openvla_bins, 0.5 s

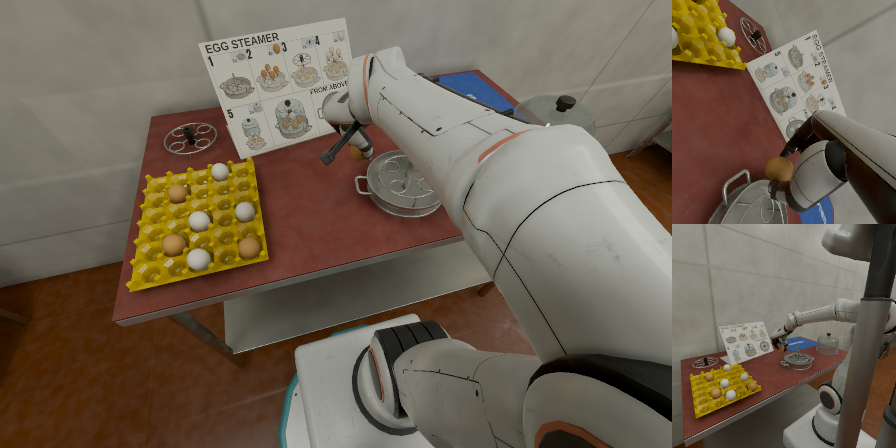R 54 -185 678, 34 31 89, -58 -68 45, 23, tips 22 36 176, 22 96 178, 9 64 90, -14 60 80, -31 59 72. Base. Camera 566, 0 -60 -80

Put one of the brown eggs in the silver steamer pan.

192 124 152 118 161 179 15 128 128 128 128 128 128 128 128 127 128 128 128 128 128 128 128 128 128
